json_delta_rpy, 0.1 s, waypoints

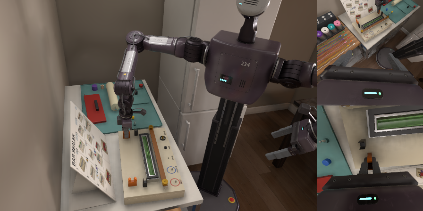R 369 -428 959, 0 -1 -100, 78 62 0, 11. L 469 218 1288, -2 -67 -74, -100 3 0, 110. Base. Camera 1181 124 1830, -75 -35 -57, -46 89 6

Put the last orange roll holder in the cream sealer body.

{"right": {"position": {"x": 0.1, "y": 0.0, "z": -0.8}, "rotation": {"roll": 0.7, "pitch": -0.1, "yaw": 0.1}, "grip": 0.06}, "left": {"position": {"x": -0.1, "y": -0.7, "z": 0.0}}, "base": {"forward": -0.6, "left": -0.5, "turn_left": 0.0}}
